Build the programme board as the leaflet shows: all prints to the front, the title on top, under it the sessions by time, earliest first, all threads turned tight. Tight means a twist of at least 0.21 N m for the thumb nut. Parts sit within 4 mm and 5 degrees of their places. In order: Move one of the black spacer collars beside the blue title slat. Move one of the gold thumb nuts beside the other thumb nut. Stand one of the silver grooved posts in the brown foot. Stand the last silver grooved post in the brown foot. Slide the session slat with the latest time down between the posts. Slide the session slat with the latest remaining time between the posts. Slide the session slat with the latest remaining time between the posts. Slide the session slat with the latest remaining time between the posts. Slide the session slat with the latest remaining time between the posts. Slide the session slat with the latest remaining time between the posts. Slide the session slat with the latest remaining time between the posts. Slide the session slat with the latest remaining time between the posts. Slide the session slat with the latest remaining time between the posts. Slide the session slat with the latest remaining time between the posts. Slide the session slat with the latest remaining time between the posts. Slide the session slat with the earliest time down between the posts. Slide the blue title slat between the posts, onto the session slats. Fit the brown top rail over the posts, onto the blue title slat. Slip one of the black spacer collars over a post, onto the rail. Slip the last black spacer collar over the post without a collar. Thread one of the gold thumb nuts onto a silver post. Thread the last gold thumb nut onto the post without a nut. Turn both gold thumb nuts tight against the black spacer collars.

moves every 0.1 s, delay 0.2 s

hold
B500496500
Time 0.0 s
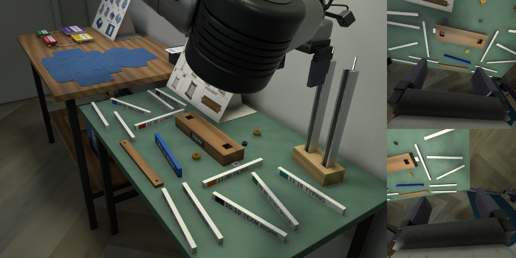C530 R549564408500600500554500416094e510525336 L502574509500600500553500415094e436534556

B500486500
B500478500
B500480500
hold
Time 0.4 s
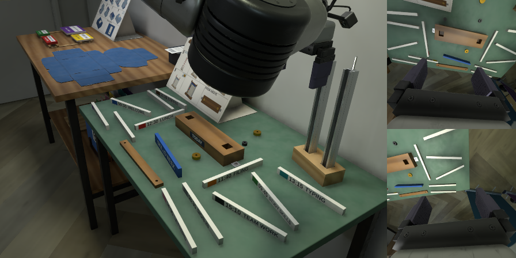C530 R550565406500600500554500416094e512525334 L504574507500600500553500415094e437534555

hold
hold
hold
hold
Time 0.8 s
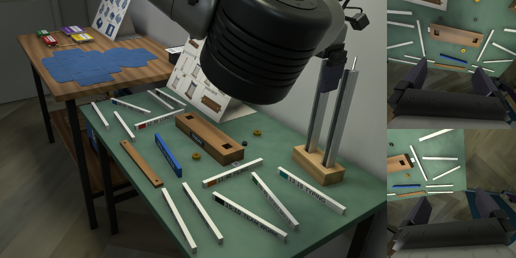C530 R552564403500600500554500416094e514525330 L506574503500600500553500415094e440534550

hold
hold
R497510503500495500500 L491507502500502500500
R493522506500490499500 L480515504500505499500
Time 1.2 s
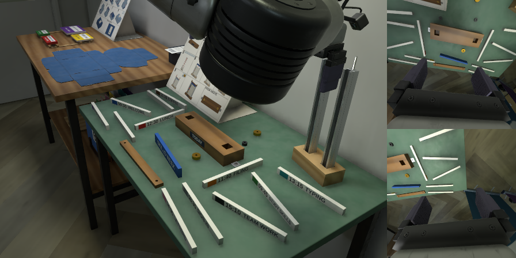C530 R552564402500600500554500416094e514525330 L506574503500600500553500415094e440534550

R487538511501484499500 L465526508501507499500
R485547514502479499500 L456532511501509499500
R483554516502476499500 L452536512501511499500
R483555516502475498500 L451537512500511499500
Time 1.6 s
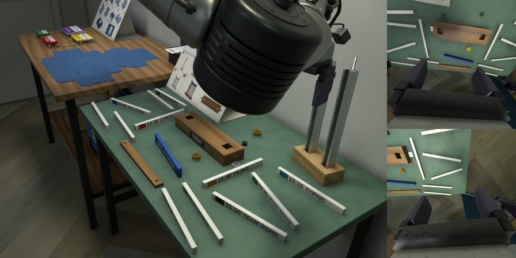C530 R549576405501600501568500426094e513528331 L496581505501600501547500412094e433537554

R482555516502475498500 L450537511500511499500
R482555516502475499500 L450537511500511498500
R483555517502475499500 L450537511500511498500e455502512
R483555517502475499500 L450537512501511499500e457499511
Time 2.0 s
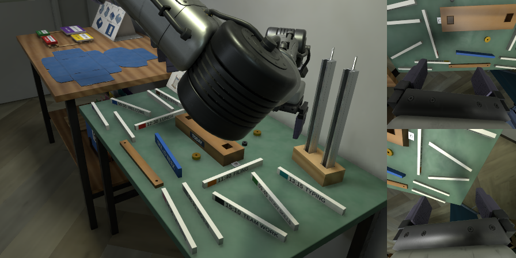C530 R542599412502600504590500455094e510538335 L475597509503600501532500405094e414541561

R482555516502475499500 L451537512501511499500
R482554515502475500500 L451537511500511498500
R484551515502477500500 L450537511500511498500
R486546514502480500500 L450537511500510499500
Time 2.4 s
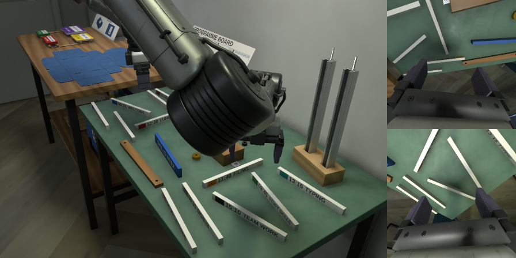C530 R534623419500600508600500491094e506549342 L454613514506600501516500401094e395542565

R489534510502484499500 L451537511500510499500
R492523506501489500500 L451537511500511498500
R496511503500495500500 L453534510500510498500
L458531510500509499500e479496499
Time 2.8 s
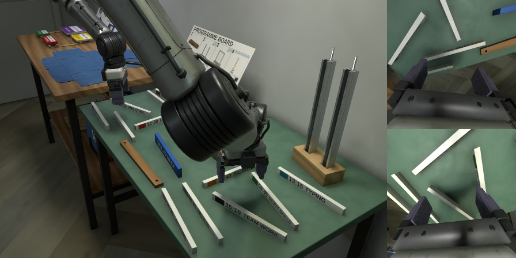C530 R528641424498599510598500520094e503557352 L430631519509600500498500400094e375541565

L468523508500507499500e487497499
L479516505500505499500
L489508502
hold
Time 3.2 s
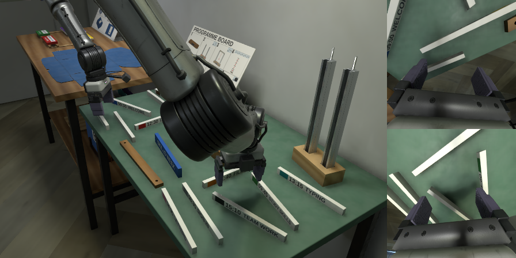C530 R528642425498599510598500521094e503558353 L417640522510599499488500401094e369540565

L501500500
hold
hold
hold
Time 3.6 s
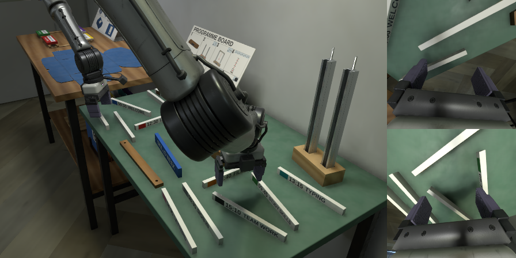C530 R528642425498599510598500521094e503558353 L415642522510599499487500401094e368540564

hold
R492500496500506500500 L508500505500505502500
R481500490500514500500 L518500512501511505500
R467500483500525500500 L532500520502518508500
R457499478500534500500 L540500526504523511500
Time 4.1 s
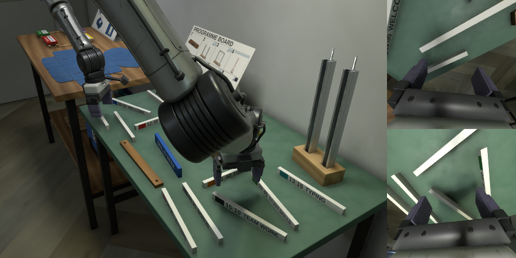C530 R525642423498599510599500515094e502558352 L417642524508600499482500402094e369540564

R449500473500540500500 L543499528505525511500
R447500471500542500500 L539499526505523510500
R450501473500539500500 L529499520504518507500e536496500
R457501477500534500500 L520499514503512505500
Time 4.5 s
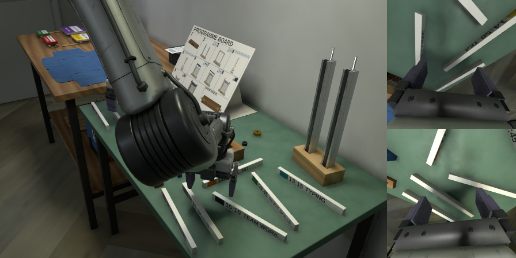C530 R507641413503599510594500465094e490559340 L434642534494600504451500413094e386539567

R470501484500525500500 L509500507502506502500
R480501489500516500500 L503500502
R490500494500508500500
hold
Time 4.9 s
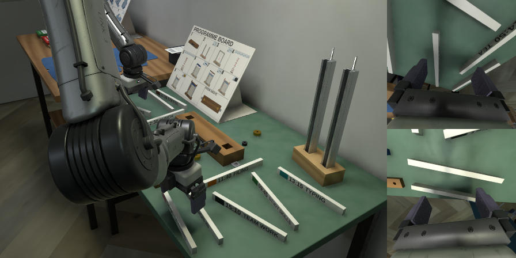C530 R492642405507599507570500429094e473559330 L440642539489599508439500421094e397538567

hold
hold
hold
hold
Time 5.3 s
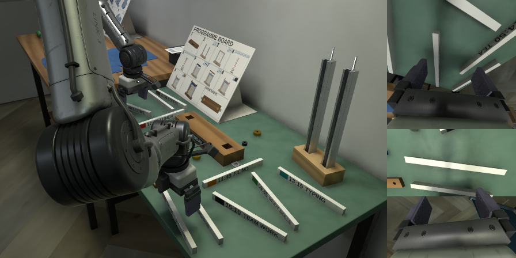C530 R490641404508599507567500426094e470559329 L441641539489599509439500421094e397538567

hold
L506500493499506499500
L513501485498515498500
L524501473496526496500
L532500463493534495500
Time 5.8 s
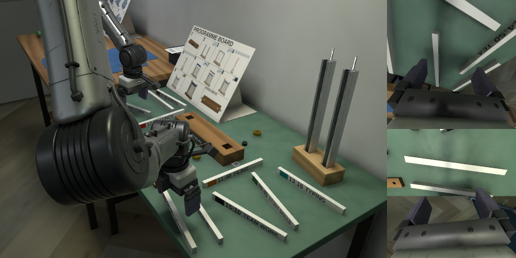C530 R490642404507599507567500426094e470559329 L442641538491599508434500425094e399538566

L538500456491540496500e539503488
L538500455491541497500e545501485
L535500458492538497500
L529500464492533499500
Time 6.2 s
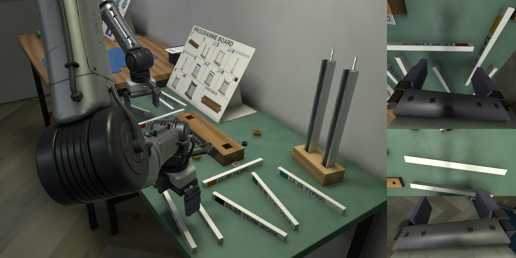C530 R490642404507599507567500426094e470559329 L453642524498600502408499460094e409540563

L520500474494524500500
L514499484496516500500
L505500493498508500500
hold
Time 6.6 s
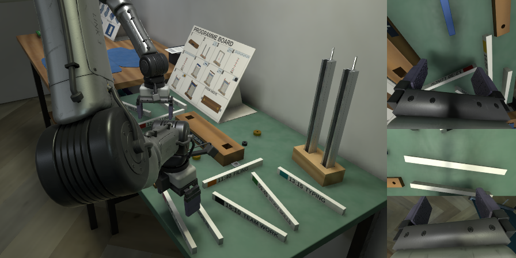C530 R490641403508599507567500426094e470559329 L466642509499600491400500507094e425540556

L500500500
hold
hold
hold
hold
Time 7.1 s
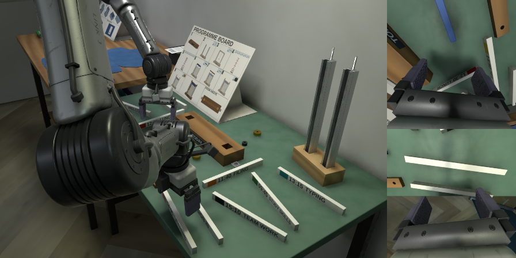C530 R490642404507599507567500426094e470559329 L468642507499599490401500514094e427540555

L500500497500506500500
L501500494500514500500
L503500489500525500500
L504500485500534500500
L505499482500541500500e522498485
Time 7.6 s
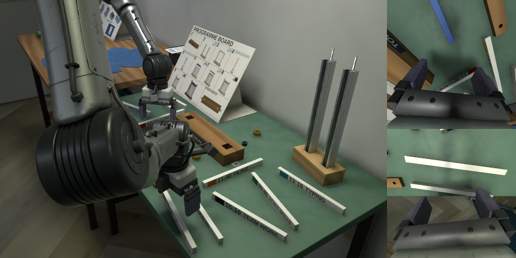C530 R490642404507599507567500426094e470559329 L468642506498599490403500523094e429540554

L505499482500542500500e520500484
L504500483500539500500e513504486
L503500485500533500500e508506488
R500500500 L502500489500524500500e507503491
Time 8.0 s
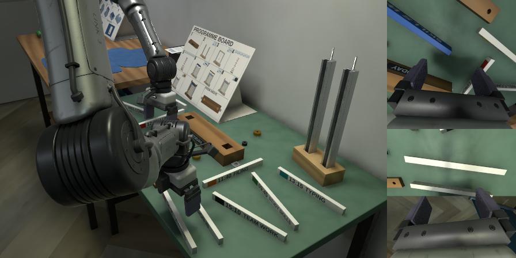C530 R490642404507599507567500426094e470559329 L470642499493599493429500571094e437539549

L502500494500516500500
L502500498500508500500
hold
hold
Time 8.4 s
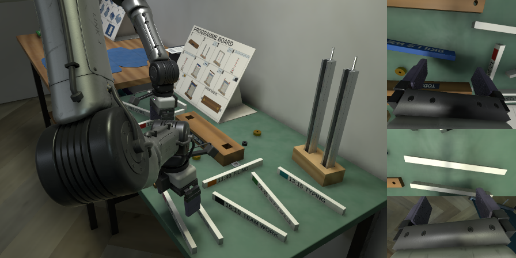C530 R490642403507599507567500426094e470559329 L471642495490599496462500592094e441540545

hold
hold
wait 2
L503498512500496500500
L507496526500492500500
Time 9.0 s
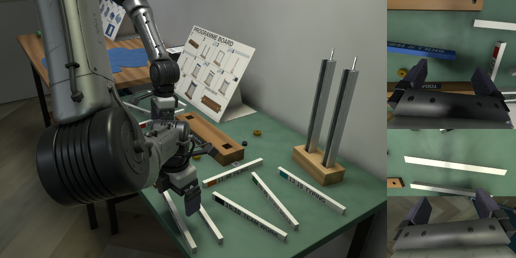C530 R490642404507599507567500426094e470559329 L471642494490599496462500593094e441540545

L512494544500487500500
L515493556500483500500
L516495563500481500500
L516498563500481500500
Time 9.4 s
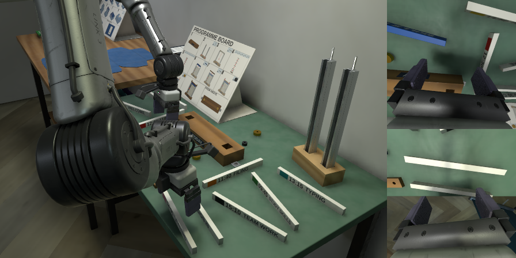C530 R490642403507599507567500426094e470559329 L475640507491599495450500586094e438537549

L515503560500482500500
L514506555500483500500
L510507542501487500500
L507506529501491500500
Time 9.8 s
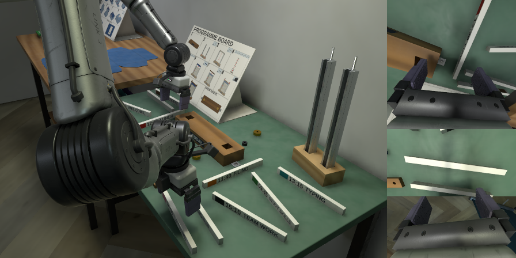C530 R490642404507599507567500426094e470559329 L481640534492599492428500570094e431535556

L503504513
hold
hold
hold
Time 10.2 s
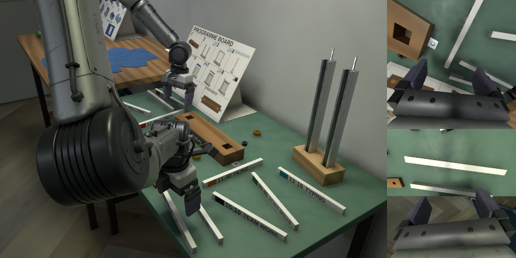C530 R490642404507599507567500426094e470559329 L483642544493599492421500561094e430537555

hold
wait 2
R506489502 L503495499500493500460e502494502
R513477503499500501500 L506489497500485499460
R522462505 L510482495501475499460
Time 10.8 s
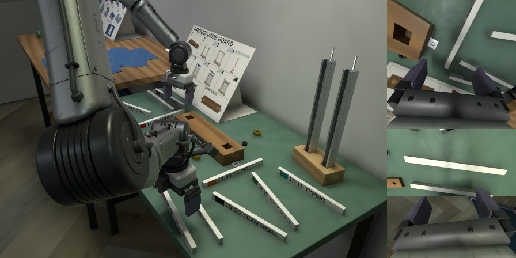C530 R490642404507599507567500426094e470559329 L483642544493599492421500562094e430537555

R527451507499500502500 L512477492501465500500
R529444508498500502500 L515471490501458500460e502483509
R531443509498500502500 L517469490502455500460e503483508
R531443509498500502500 L517467491502453500500e502482508
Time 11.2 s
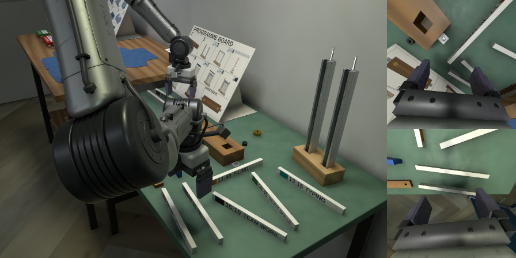C530 R497627406506600506567500426094e478555327 L487635542497600491405500531080e430532558

R531443508498500502500 L516468490501452500500e504484506
R531443508498500502500 L515468489501453501500
R531443508499500502500 L516468489501453501500
R529446508499500502500 L516468490501453501500
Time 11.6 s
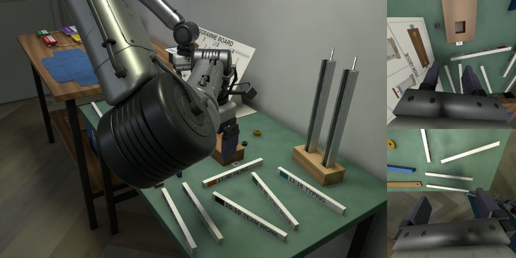C530 R510603409503600503567500426094e490549329 L494621538503600494406500465044e431525562

R526451507498500502500 L515468490501452502500e510488499
R520462506e526486511 L516468490501452502500
R514474504e522483505 L516468490501453502500
R507487501e513488502 L515469490500453502500
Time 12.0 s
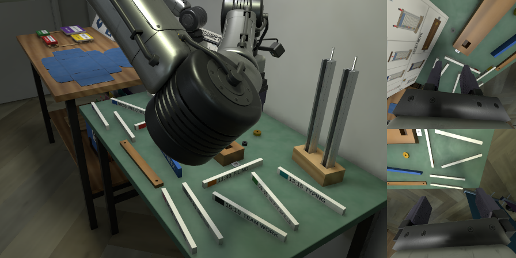C530 R522580412501600501567500426094e502545334 L500608534504600498450500413040e434520562

R502496501500500501500 L514470490499455502500
L512473491500461501500
L510478492500467501500
L508484494499475501500
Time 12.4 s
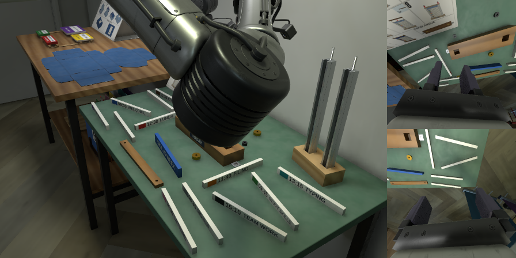C530 R526573414500600500567500426094e508540335 L507594529502600500516500401040e438516561

L505489496499483501500
L502494499500492501500
L501498499
L501500500500500500500
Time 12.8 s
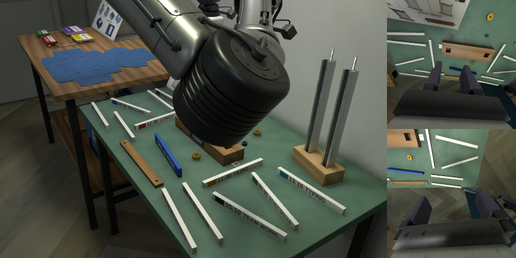C530 R526573414500600500567500426094e508540335 L510587527500600500551500414040e440514560

hold
R500501500 L500501500
R500503500 L499503500
R500507500e500506500 L499508500e501504500
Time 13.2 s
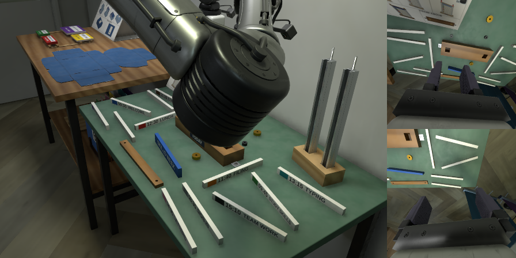C530 R526573414500600500567500426094e508540335 L511586527500600500553500415040e441514560

R500513500e500513500 L500513500e501510501
R500518500e501519500 L500518500e500517501
R500522499e500522500 L500521500e500522500
R500525499e499523500 L500526500e500524499
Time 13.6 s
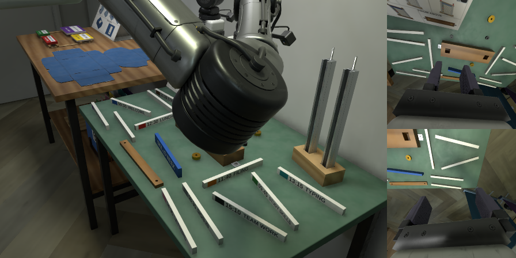C530 R526578414500600500567500426094e508545335 L511592527500600500553500415040e441518560

R500527500e499523500 L500527500e500525499
R500525500e499523500 L500525500e500524499
R500523500e500522500 L500523500e500523500
R500521500e500522500 L500522500e500522500
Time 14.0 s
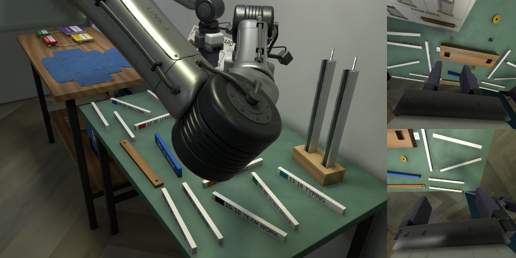C530 R526588414500600500567500426094e507552335 L511601527500600500553500415040e441526560

R500522500e500522500 L500522500e500522500
R500521500e500522501 L500520500e499521501
R500521500e500522500 L500521500e499521501
R500522500e500522500 L500522500e500522500
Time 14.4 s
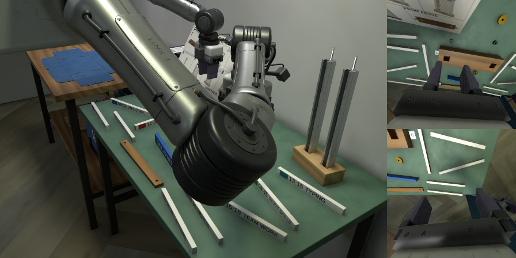C530 R526597414500600500567500426094e507562335 L511611527500600500553500415040e441536560

R500522500e500522500 L500523500e500522500
R500522500e500522500 L500522500e500522500
R500522500e500522500 L500522500e499522500
R500521500e501521500 L500521500e499521501
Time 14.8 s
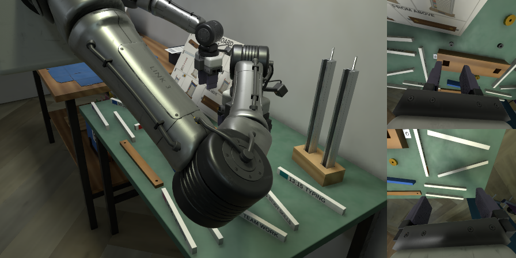C530 R526608414500600500567500426094e507573335 L511621527500600500553500415040e441547560

R500522500e501522500 L500522500e499522501
R500523500e500523501 L500523500e500523500
R500522500e500523501 L500522500e500522500
R500522500e500522500 L500522500e500522500
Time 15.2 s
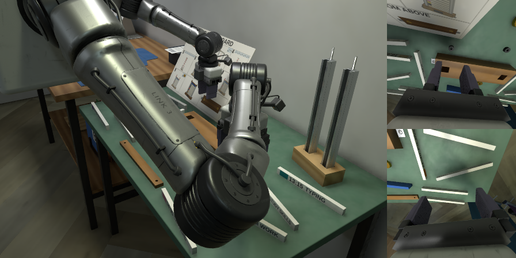C530 R526616414500600500567500426094e508580335 L511629527500600500553500415040e441554560

R500521500e500522500 L500521500e499522501
R500518500e501521501 L500518500e499520501
R500513500e502518501 L500513500e499515502
R500508500e502510500 L500507500
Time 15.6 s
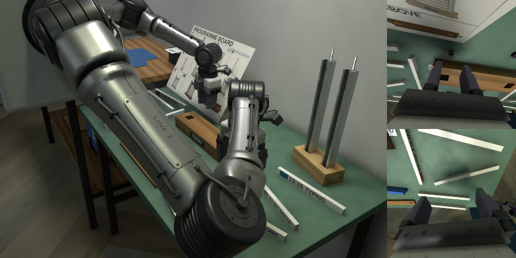C530 R526626414500600500567500426094e508592335 L510639527500600500553500415040e441566560

Re501502500
L501501500
hold
R500501500
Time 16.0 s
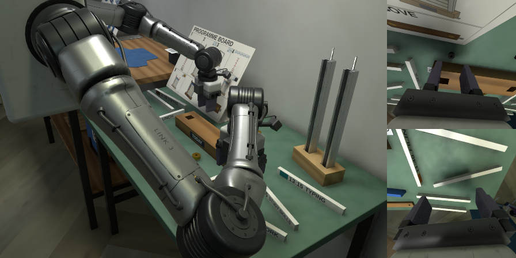C530 R526628414500600500567500426094e508595335 L510641527500600500553500415040e441568560

hold
L500503500
L500511500
L499521500
